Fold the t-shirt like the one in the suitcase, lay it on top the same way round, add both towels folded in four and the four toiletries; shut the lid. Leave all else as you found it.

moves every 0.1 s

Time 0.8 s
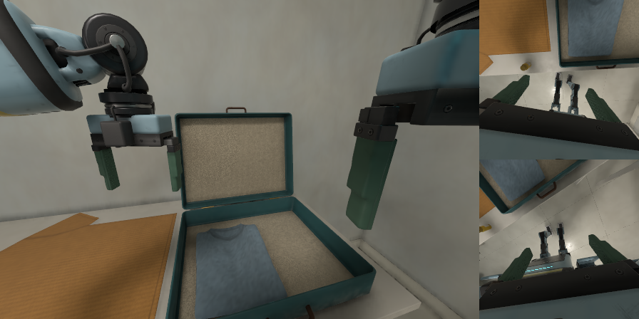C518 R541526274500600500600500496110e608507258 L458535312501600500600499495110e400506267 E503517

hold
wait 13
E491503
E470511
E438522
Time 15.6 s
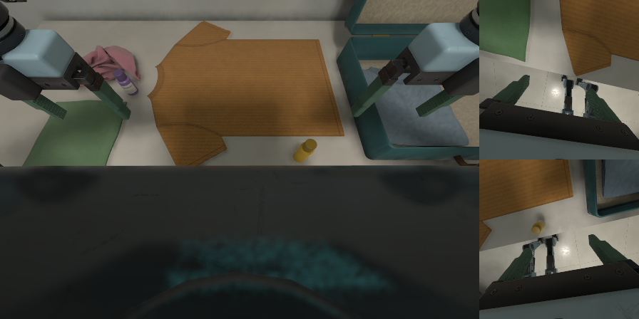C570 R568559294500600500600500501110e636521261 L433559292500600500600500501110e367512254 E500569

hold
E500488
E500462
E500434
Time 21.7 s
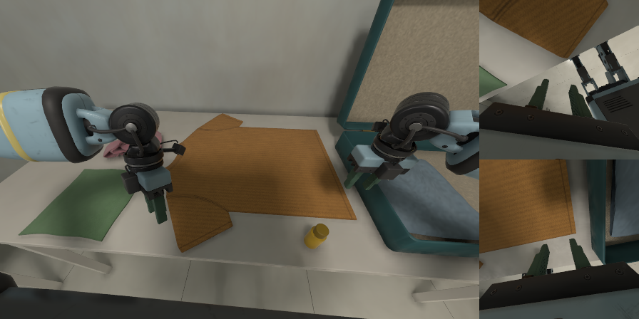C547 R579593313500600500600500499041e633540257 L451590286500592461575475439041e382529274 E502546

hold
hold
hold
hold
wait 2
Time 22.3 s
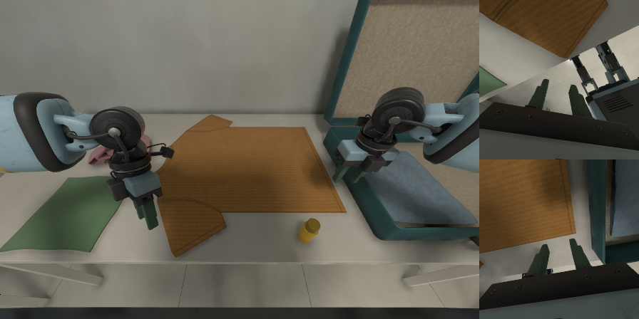C547 R575593316500600500600500503041e632540262 L448590284501592461578475442041e380529270 E500546

R500504500 L502505500501497501500
R500508500 L504510501503494501500
R501514500 L506515502505491502500
R501517500 L508518502507488502500
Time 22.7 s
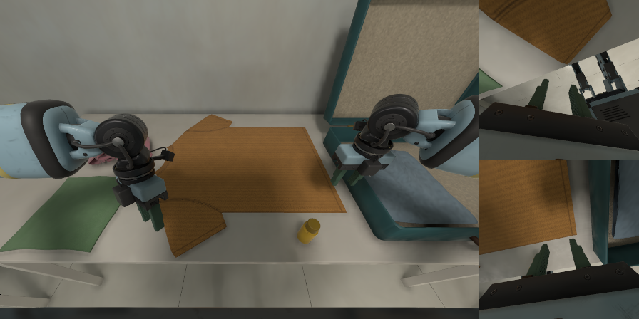C547 R575597316500600500600500503041e632541262 L450595285503594466584480450041e380531270 E500546

R501519499 L509521502508487502500e502502502
R501519499 L509521503508487503500
R501519499499501500500 L509520503507487503500
R501518500 L509520503507487502500
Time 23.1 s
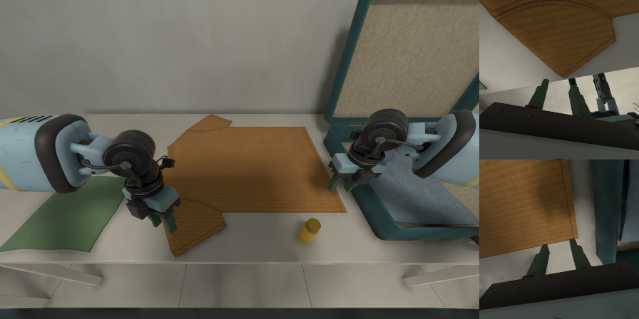C547 R576605315500600499600500502041e632544262 L454604286504597477593488465041e382531271 E500546

R500519499e499502501 L508521502507487502500
R500519499e499502501 L508520502508487503500
R501519499e500507499 L508520502508487503500
R502520499e500509499 L508521502507487502500
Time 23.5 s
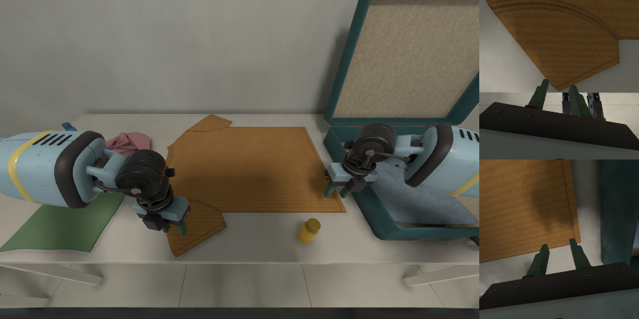C547 R576614315500600499600500502041e632547263 L458613287503599489598495483041e384534274 E500546

R501519500e499505501 L508520503507487502500
R501518499e499506501 L508519503507487502500
R500514500 L506515502506489502500
R501510500 L504511501505492502500
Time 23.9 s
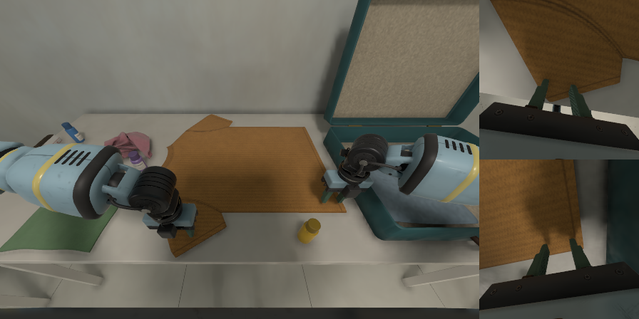C547 R576620314500600499600500502041e631549263 L460620288501600498600499500041e388537278 E500546

R500505500 L503506500
R500502499 L501502500
hold
R500500500
hold
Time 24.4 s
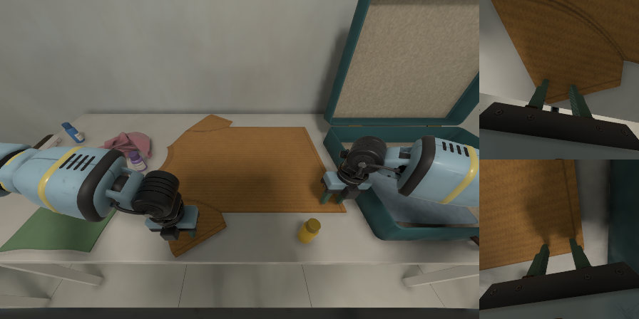C547 R576621314500600499600500502041e631550263 L461621288500600500600500502041e390538279 E500546

R500502500 L500502500
R500504500 L500504500
R500506500 L500506500
R500505500 L500506500
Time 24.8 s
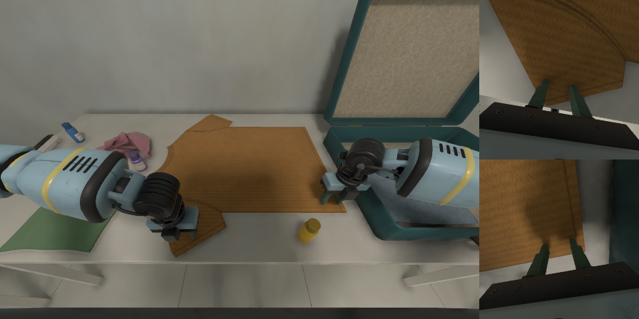C547 R576623314500600499600500502041e631550263 L461623288500600500600500502041e390539279 E500546

R500505500 L500505500
R500505500 L500505500
R500506500 L500505500
R500499500 L500500500
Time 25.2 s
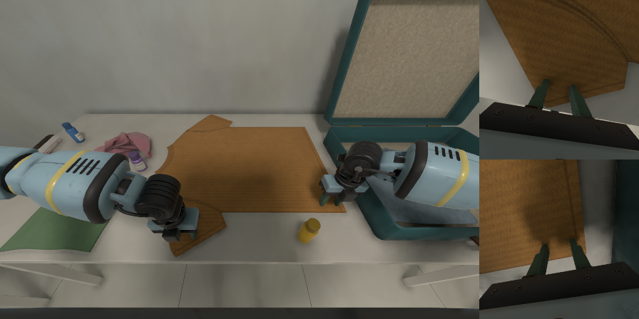C547 R576625314500600500600500502041e631551263 L461624288500600500600500502041e390540279 E500546

hold
hold
hold
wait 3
R500501501 L500501500
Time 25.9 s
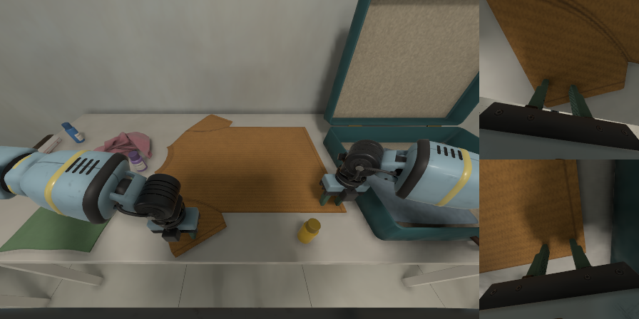C547 R576624314500600499600500502041e631551263 L461624288500600500600500502041e390540279 E500546

R500503501 L500502500
R500504500
R500504500 L500502500
R500504500
hold
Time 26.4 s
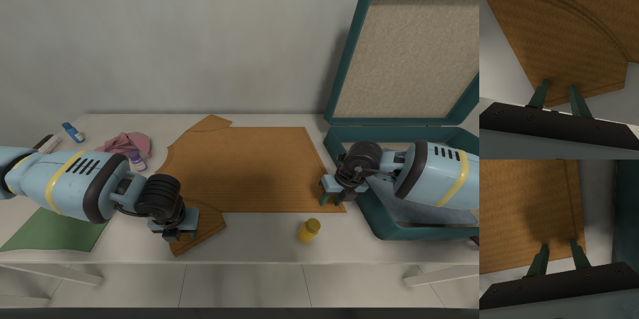C547 R576625315500600500600500502041e631551263 L461624288500600500600500502041e390540279 E500546

L500503500
R500504500500500499495 L500503500500500500495
R500503500
R500503499499500500493 L501502500500500500495
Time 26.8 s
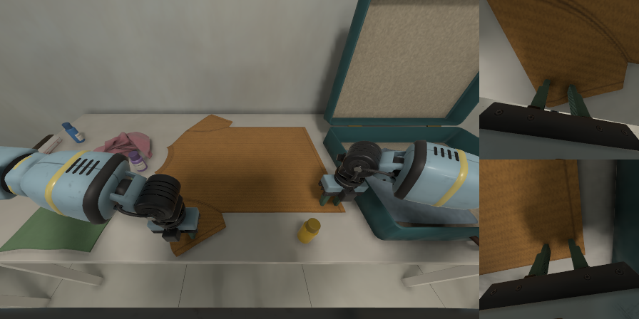C547 R576625315500600500600500502031e631551263 L461624288500600500600500502031e390540279 E500546

R499503499
R499504500500500500495 L502503500499500500494
hold
R500503499499500499495 L501502500500500500495
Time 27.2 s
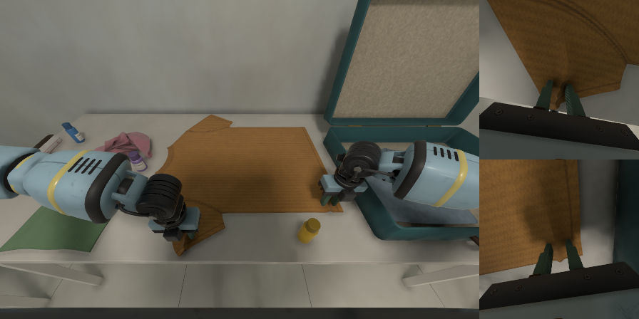C547 R576625315500600500600500502021e631551263 L462624288500600500600500502021e391540280 E500546

R499503499 L501502500
R499504499500500500494 L502502500500500500495
R499504499
R499503499499500500495 L501503500500500500495
